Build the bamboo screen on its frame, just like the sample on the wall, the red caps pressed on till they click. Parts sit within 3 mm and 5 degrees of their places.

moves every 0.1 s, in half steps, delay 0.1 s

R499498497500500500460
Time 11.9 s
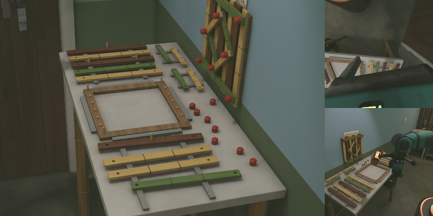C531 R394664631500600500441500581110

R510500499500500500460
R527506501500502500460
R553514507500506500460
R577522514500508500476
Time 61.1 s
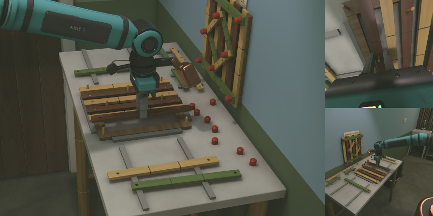C531 R492707576500600500472500596025

R498520499
R497516501
R497512501
hold
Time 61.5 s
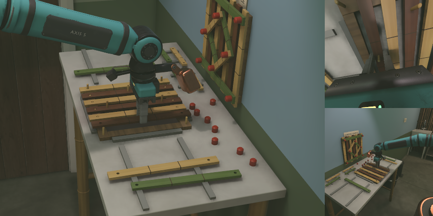C531 R492711575500600500471500596025

hold
hold
R498498499499498497510
R498498499499498497508
hold
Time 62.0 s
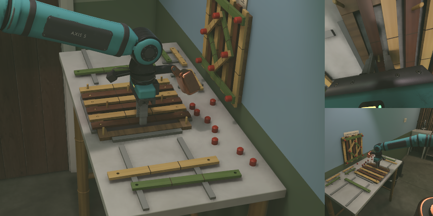C531 R492712575500600500471500596028

R497498501500500500500
R497494501
R497480501
R498460499
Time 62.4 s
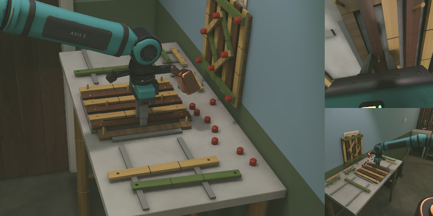C531 R492712575500600500471501596033

R501434489
R508420474
R517430438
R527452407
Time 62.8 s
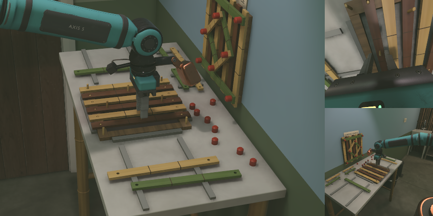C531 R493703574501600500471500596033

R535476382
R537488374
R538494372
R538496372
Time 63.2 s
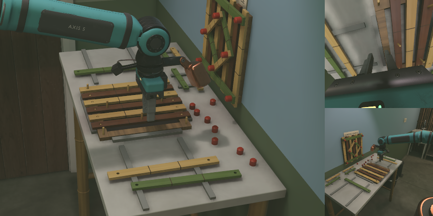C531 R498697556500600500471500596033

R538500372
R536504376
R532512392
R524518413
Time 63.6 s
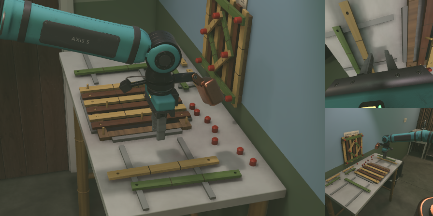C531 R505698534500600500471500596033

R515520444
R507520467
hold
hold
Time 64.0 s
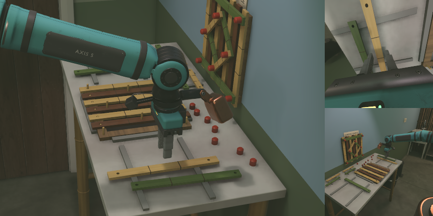C531 R509701522500600500471500596033

hold
hold
R497512501
R497528501
R497542501
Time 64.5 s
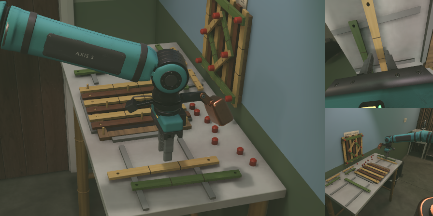C531 R509702522500600500471500596033

R498544499
R498540499
R498532499
R497518501
